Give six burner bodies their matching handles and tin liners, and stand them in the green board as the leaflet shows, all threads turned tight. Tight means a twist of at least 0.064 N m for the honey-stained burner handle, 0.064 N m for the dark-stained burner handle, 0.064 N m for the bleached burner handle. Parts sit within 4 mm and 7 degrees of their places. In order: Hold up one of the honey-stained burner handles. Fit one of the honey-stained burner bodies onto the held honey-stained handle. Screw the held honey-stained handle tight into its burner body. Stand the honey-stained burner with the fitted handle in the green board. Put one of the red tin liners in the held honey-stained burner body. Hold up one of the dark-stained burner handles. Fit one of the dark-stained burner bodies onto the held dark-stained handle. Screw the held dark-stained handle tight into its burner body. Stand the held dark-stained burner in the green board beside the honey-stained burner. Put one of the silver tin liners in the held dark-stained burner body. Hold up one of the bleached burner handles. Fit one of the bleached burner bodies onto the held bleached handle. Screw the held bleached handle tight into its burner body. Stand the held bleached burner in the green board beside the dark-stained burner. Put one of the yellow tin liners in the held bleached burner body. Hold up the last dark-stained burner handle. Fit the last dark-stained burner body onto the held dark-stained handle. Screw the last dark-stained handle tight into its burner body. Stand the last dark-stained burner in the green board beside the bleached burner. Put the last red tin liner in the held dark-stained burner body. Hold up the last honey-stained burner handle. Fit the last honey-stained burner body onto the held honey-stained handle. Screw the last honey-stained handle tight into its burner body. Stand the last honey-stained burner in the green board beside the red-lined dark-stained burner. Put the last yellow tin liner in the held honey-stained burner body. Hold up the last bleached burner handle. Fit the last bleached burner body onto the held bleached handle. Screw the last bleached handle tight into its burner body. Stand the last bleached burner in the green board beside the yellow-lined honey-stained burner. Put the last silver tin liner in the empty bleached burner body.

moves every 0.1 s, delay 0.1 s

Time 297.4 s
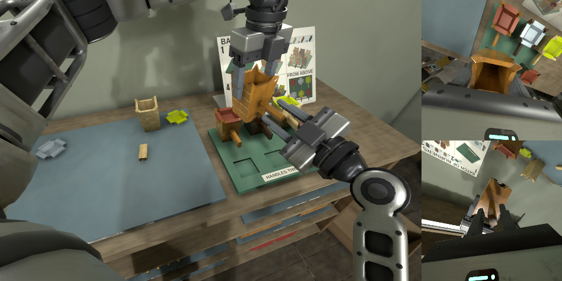C545 R536563332450500586434565462034e557604226 L527561346500600500587500550071e458515327 E526545

R500500500524500459500
R501500500529500450500
R500500500530500448500
R499500500531500447500
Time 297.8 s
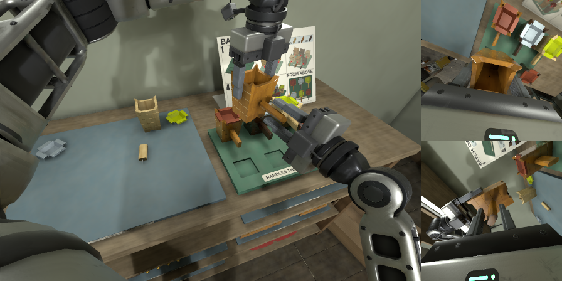C545 R536563332450500587485598491034e570603225 L527561346500600500587500550071e458515327 E526545

R500500500531500447500
R500500499530500448500
R500500499530499448500
R500500499530499448500
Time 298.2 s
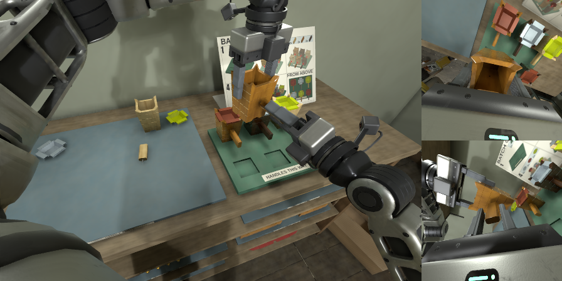C545 R535563332450500587557575533034e588596225 L527561346500600500587500550071e458515327 E526545

R500500500530500448500
R499500500530500448500
R499500500530500447500
R500500500530500448500
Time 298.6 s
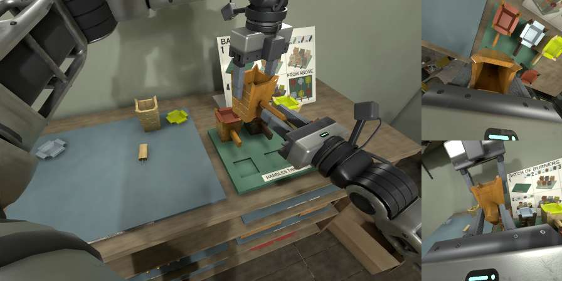C545 R535563332450500587586494550034e601586228 L527561346500600500587500550071e458515327 E526545

R500500499530499448500
R500500500530499448500
R500499500530500448500
R501500500530500448500
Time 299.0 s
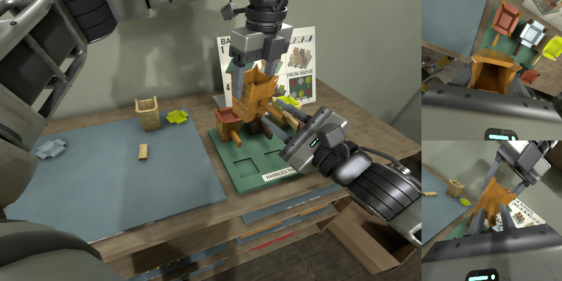C545 R535563332450500587541412524034e610575231 L527561346500600500587500550071e458515327 E526545

R500500500530499448500
R500500500530500448500
R500500500530500449500
R500500500530499449500e510472509
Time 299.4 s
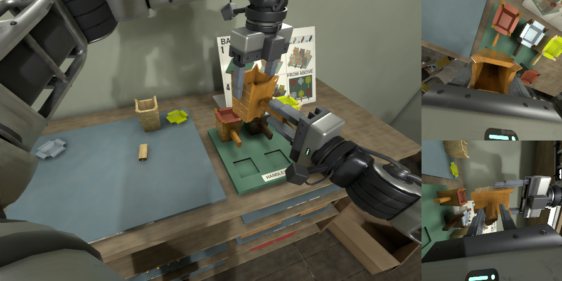C545 R535562332450500587467408481034e615565234 L527561346500600500587500550071e458515327 E526545

R500500500530499448500
R500500500530500448500
R500500500530500448500
R500500500530500448500
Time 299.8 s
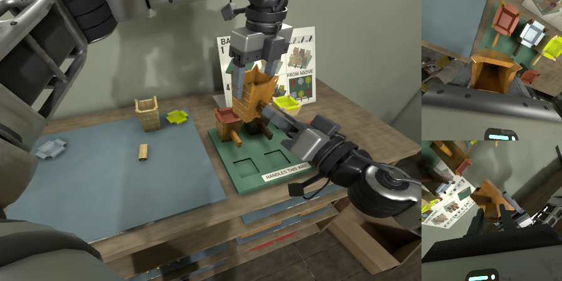C545 R535563332450500587420462454034e618556237 L527561346500600500587500550071e458515327 E526545

R500500500530499448500
R500500500530499448500
R500500500528500452466
R500500500517500470500
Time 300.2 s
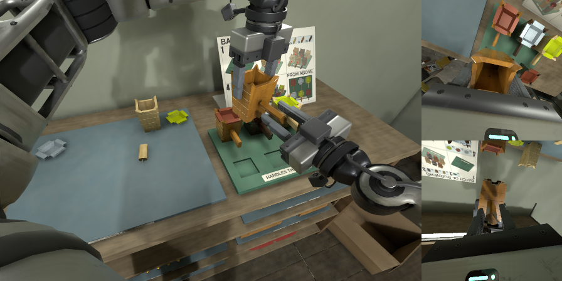C545 R535563332450500586424548456034e618543242 L527561346500600500587500550071e458515327 E526545

R500500500506500489500
hold
R500500500497500504500
R499500500487500522500
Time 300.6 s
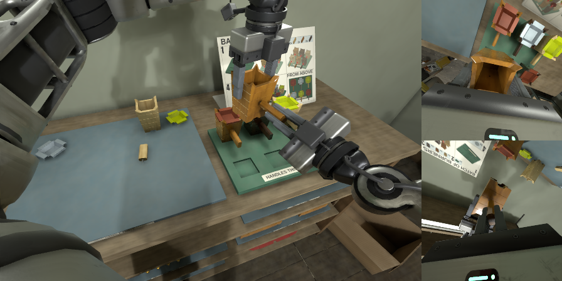C545 R535563332450501586433563461013e618539244 L527561346500600500587500550071e458515327 E526545

R499500500476500541500
R500500500470500551500
R500500500469500552500
R499500500470501552500
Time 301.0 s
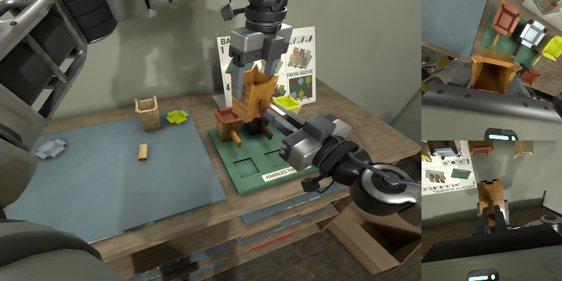C545 R535563332450501586414490450013e618551239 L527561346500600500587500550071e458515327 E526545

R499500500470501552500e496525492
R499500500470500552500
R499500500470500552500
R499500500469500552500
